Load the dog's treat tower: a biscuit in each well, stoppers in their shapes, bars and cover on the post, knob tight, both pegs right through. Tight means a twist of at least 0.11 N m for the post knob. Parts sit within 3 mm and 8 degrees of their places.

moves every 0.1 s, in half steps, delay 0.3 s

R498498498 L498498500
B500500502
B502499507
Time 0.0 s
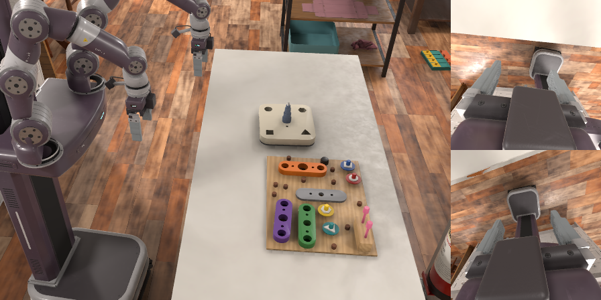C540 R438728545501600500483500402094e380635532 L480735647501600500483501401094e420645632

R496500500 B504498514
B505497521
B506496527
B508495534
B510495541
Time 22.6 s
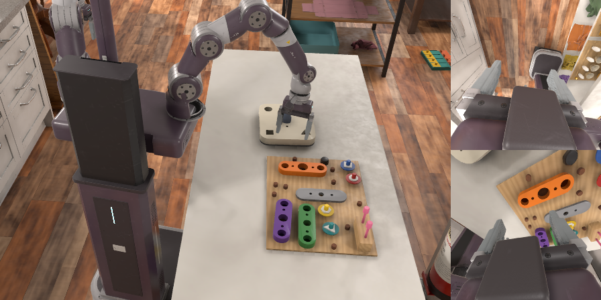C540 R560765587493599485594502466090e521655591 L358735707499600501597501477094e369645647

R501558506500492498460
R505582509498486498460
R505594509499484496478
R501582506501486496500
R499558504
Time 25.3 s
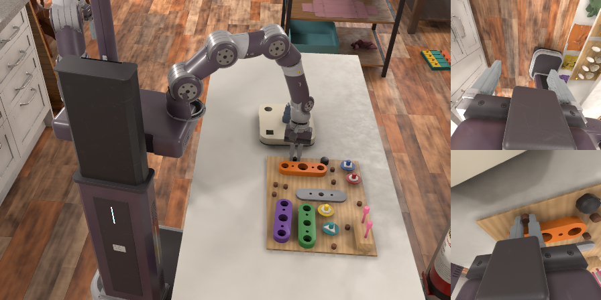C540 R567799593498598483598499479015e537682597 L358735707499600500597501477094e369645647

R490456511
R472460541
R454472569500498500500
R446480584
R444484589502498502500
R444486585502496502500
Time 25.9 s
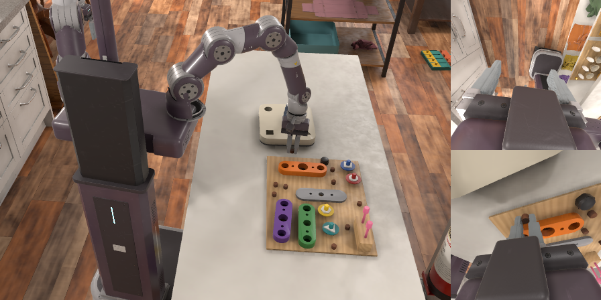C540 R561792601498598483598498480015e532674603 L358735707499600501597501477094e369645647

R447488580
R457490563
R470492540
R485496520
R495498505
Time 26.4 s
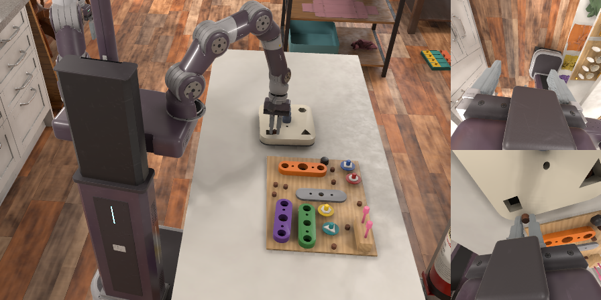C540 R547789624498598482598498482015e522670618 L358735708499600501597501477094e369645647

hold
hold
R500512502
R499526504502498502500
R498524502
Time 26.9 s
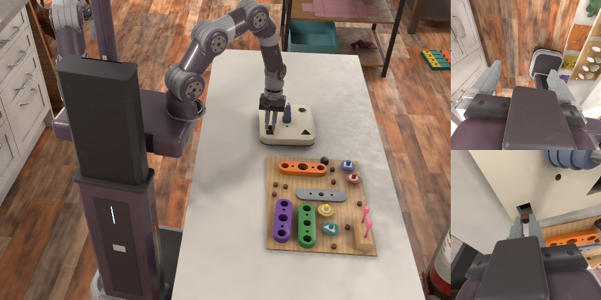C540 R546788626498599483598499482015e521670619 L358735707499600501597501477094e369645647

R500514498
R498504498500500498500
hold
hold
hold
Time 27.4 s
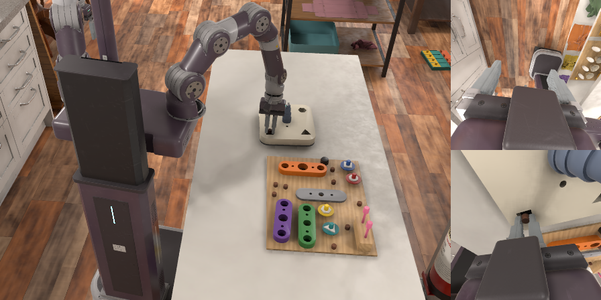C540 R546793627497599483598500483015e523674621 L358735707499600500597501477094e369645647

R500500498500500500509
hold
hold
hold
R501494496500498500500
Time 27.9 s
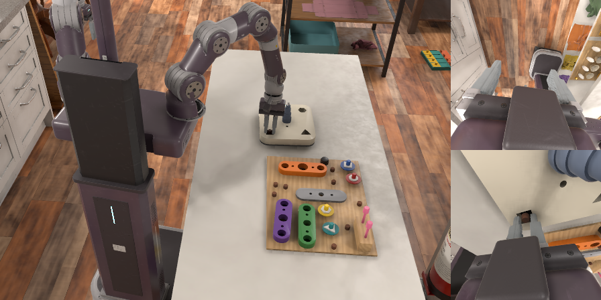C540 R546793627497599483598500483024e523674621 L358735707499600500597501477094e369645647

R512480485500490500500
R527466467502478500500
R550476440504464501500
R572492417504450501503
R579502408502442500500
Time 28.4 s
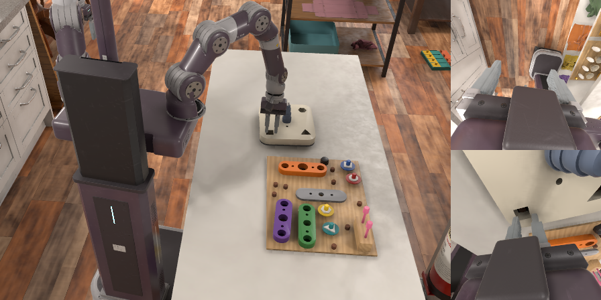C540 R549790623499599484600500491024e523671617 L358735708500600500597501477094e369645647

R581502410502440498500
R576500413500440498500
R574500415498438498500
R576500413499438496500
R579500410499440496500
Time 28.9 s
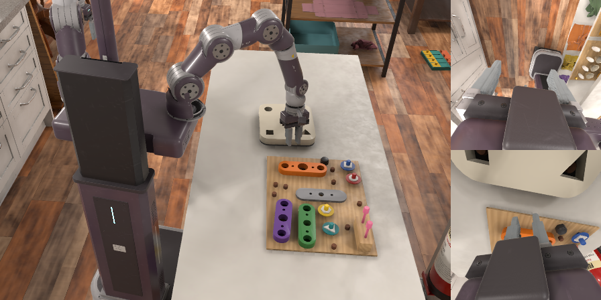C540 R568789602505599488593500537027e531672603 L358735707500600500597501477094e369645647

R581500406497444496500
R579500410497450496500
R562500426497464496500
R543498447499478496500
R524498471
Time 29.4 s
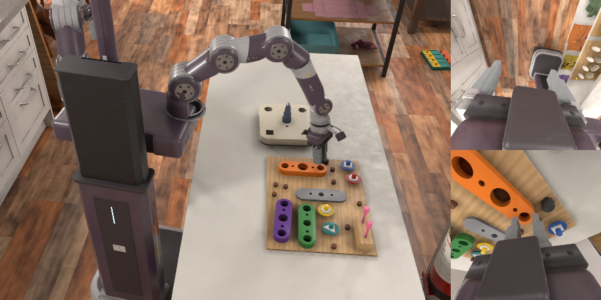C540 R591790576513599492555500584027e540679582 L358735707500600500597501477094e369645647

R507498491498498498500
hold
hold
R498498500
hold
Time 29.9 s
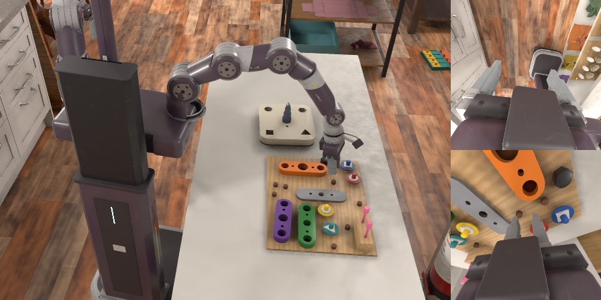C540 R597790568516598492546500589027e542683578 L358735707499600501597501477094e369645647

hold
R496498501
hold
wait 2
R505516476
R512534457
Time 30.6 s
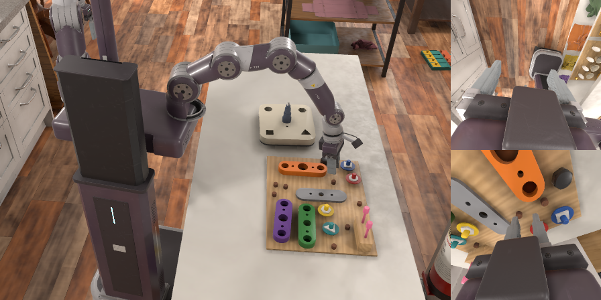C540 R597790569516598492546500589027e542683578 L358735707499600501597501477094e369645647

R508542469
R502540488500500498500
R496524497
hold
hold
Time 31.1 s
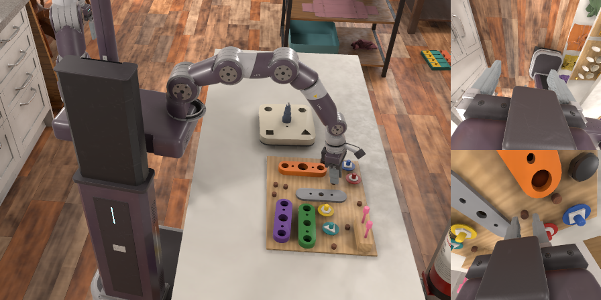C540 R599798563516598492546500589027e544691574 L358735707499600501597501477094e369645647

R500496500500500500486
R500498500
hold
hold
hold
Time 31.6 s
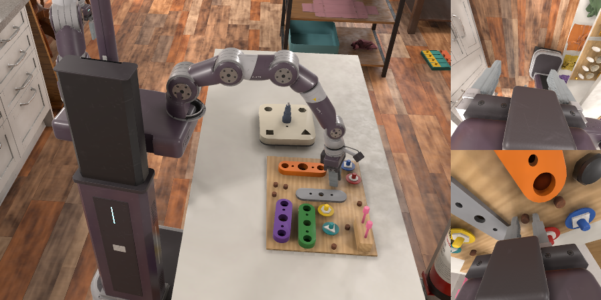C540 R599799563516598492546500589027e544692574 L358735707499600501597501477094e369645647

hold
hold
hold
R497468504
R496442518500498500500
R489448555500496500500
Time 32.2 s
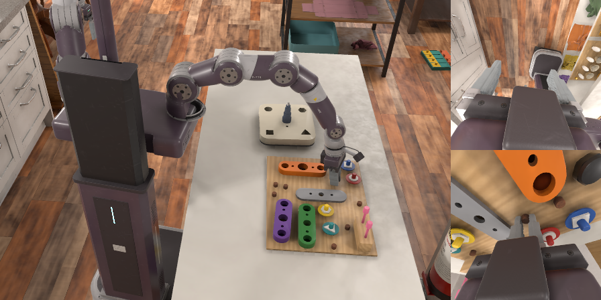C540 R599799563516598492546500589015e544692574 L358735707499600501597501477094e369645647

R483466595500496500500
R483482615500494500500
R482492621502494500500
R482496623502494500500
R479498624502492500500
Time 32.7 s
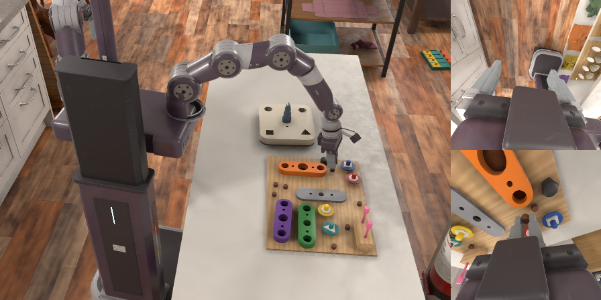C540 R596789581517598492543500590015e541681586 L358735707499600501597501477094e369645647

R477498624502492500500
R480496622502494502500
R480496622502494500500
R479496624502492500500
R480496622502494500500
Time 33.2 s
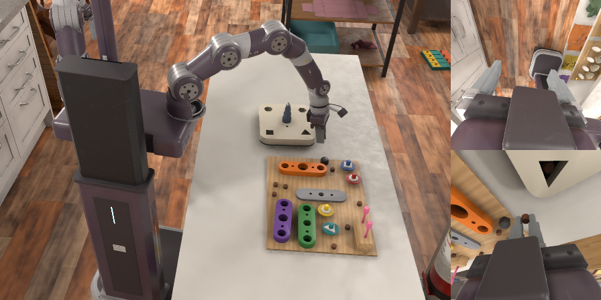C540 R592789615517598494538500593015e538681606 L358735707499600501597501477094e369645647

R479496624502494500500
R480498622502494500500
R483498615502496500500
R485498595502496500500
R487498569
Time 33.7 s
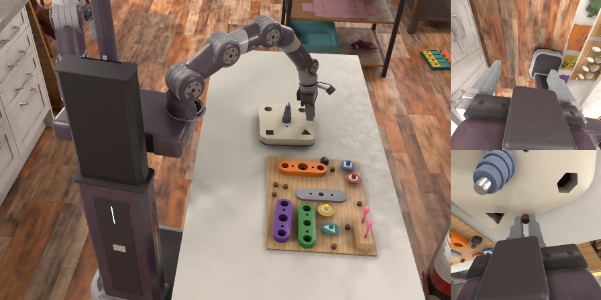C540 R586788650517598495532499595015e532687625 L358735707499600501597501477094e369645647

R491496535
R497496510
R500498500
hold
hold
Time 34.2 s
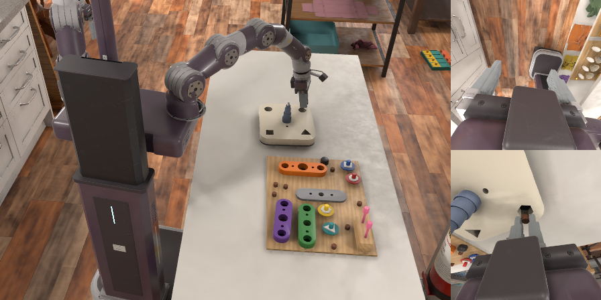C540 R584788665517598495530499595015e529693633 L358735708499600500597501477094e369645647

hold
R500510498500500498500
R500524498498500498500
R500522498
R500514498
hold
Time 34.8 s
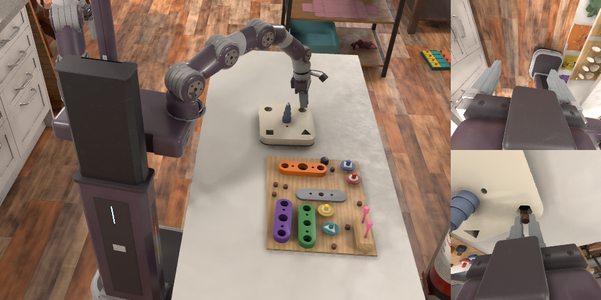C540 R584790665518598496530499595015e529696633 L358735707499600500597501477094e369645647

hold
hold
hold
R498498498500500500509
hold
